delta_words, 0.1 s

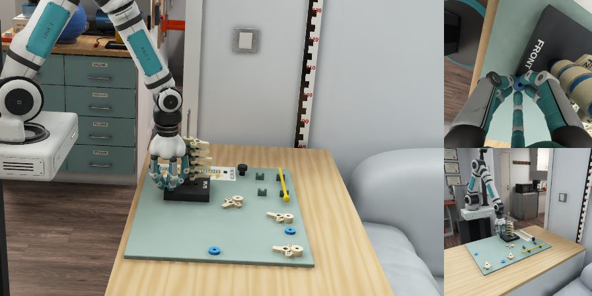R -112 738 1673, 3 100 3, 87 -1 -50, 23, tips 0 -18 147, 18 -6 147, 12 17 147, -12 16 147, -18 -6 147. Base. Camera 802, 2 35 94, 100 -6 0

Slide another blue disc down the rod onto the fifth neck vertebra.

R left 4 up 42 near 3 ccw 1 close 6t500502499i498501500m498497499r502498499l503501498 B500500500
